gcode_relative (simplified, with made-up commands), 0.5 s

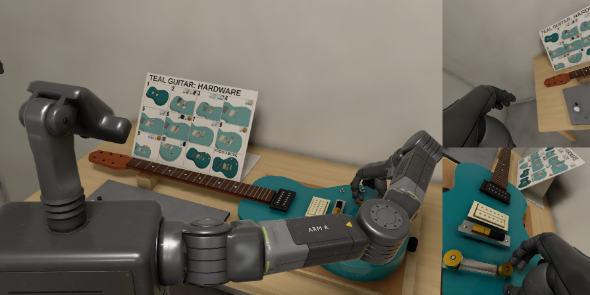R 425 -632 79, 0 0 -100, 69 72 0, 27, tips 15 25 124, 24 68 126, 6 68 125, -10 41 66, -21 39 59. L 390 267 460, 1 -1 -100, -100 0 -1, 96, tips 15 12 123, 21 -106 124, 4 -106 125, -13 -107 122, -28 -104 102. Base. Camera -529 -264 817, 86 2 -51, 1 -100 -2

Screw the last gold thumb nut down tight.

T1 G91 G1 X-13.6 Y-10.0 Z0.7 A0.0 B0.0 C0.0 S25.7
T1 M100 (thumb) 0.1 1.4 -0.1
T1 M100 (index) 0.5 1.2 0.3
T2 G91 G1 X-2.1 Y1.0 Z0.4
M100 (base) -0.1 0.0 0.0
